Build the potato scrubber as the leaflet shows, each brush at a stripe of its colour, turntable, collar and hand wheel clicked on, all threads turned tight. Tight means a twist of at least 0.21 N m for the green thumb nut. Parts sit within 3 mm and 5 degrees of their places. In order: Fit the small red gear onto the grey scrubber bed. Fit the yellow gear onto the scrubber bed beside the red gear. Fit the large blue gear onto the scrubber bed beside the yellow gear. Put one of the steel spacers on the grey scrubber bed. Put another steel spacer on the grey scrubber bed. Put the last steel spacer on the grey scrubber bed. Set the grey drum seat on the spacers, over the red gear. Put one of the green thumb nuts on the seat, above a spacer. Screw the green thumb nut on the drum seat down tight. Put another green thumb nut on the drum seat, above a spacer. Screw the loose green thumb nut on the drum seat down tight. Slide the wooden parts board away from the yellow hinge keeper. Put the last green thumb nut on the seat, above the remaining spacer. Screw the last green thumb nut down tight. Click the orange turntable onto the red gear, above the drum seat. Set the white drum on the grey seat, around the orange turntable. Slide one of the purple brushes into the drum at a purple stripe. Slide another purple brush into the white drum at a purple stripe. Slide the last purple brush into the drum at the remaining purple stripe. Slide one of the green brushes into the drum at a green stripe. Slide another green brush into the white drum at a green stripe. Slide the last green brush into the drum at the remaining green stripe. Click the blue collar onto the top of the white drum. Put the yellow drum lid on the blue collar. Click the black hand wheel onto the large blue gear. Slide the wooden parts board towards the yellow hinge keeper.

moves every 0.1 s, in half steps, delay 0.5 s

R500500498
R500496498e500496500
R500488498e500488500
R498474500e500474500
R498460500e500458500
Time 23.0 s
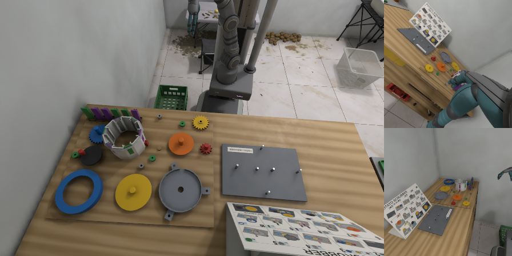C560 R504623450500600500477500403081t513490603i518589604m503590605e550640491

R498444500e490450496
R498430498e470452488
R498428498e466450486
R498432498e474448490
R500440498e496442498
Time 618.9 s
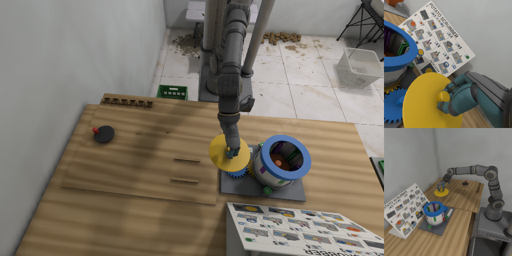C560 R535647312500600500510499400015t513524605i518554606m503550605e541596415

R632522497500476500500
R596544497500482500500
R558554498
R526544500
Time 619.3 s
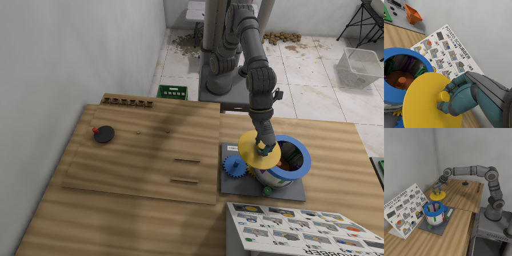C560 R558641311500600500525500403016t513524605i518554606m504550605e544596414

hold
R500510500
hold
hold
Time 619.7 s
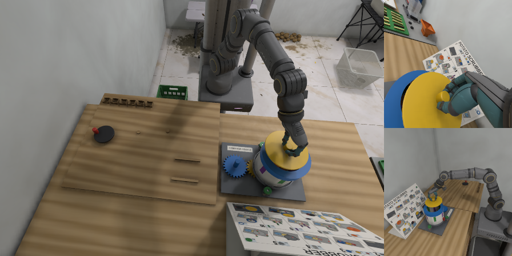C560 R579642311500600500538500407016t513524605i518554606m504550605e549598410

hold
hold
hold
hold
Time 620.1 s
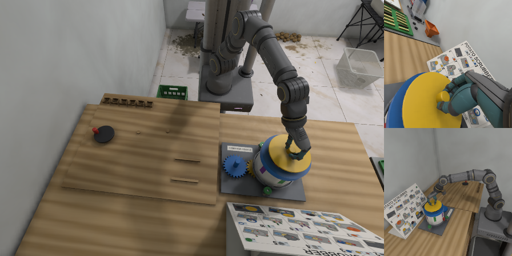C560 R583648311500600500539500408016t513524605i518554606m504550605e550599409

R496498500500498500500
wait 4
R496500500500500498500
R494504498500500494500
R494508498500500492500
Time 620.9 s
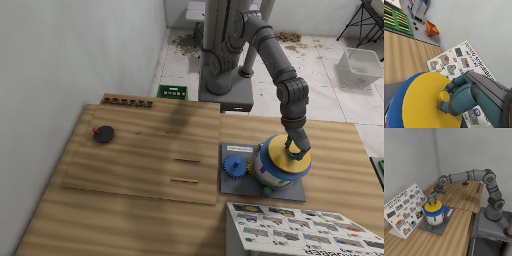C560 R582648311500600500540500408016t513524605i518554606m504550605e549599409

R496512498
R498514500
R498514500
R498514500
R498514500
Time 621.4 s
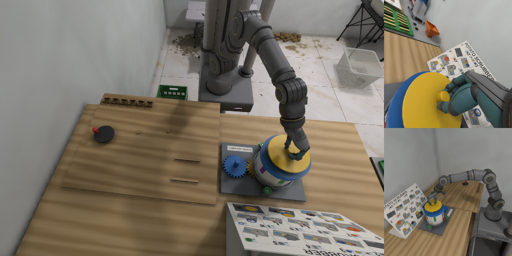C560 R582648311501600500540499408016t513524605i518554606m504550605e549599409

R498512500
hold
Rt502516495i499485495m500498500
R498500500
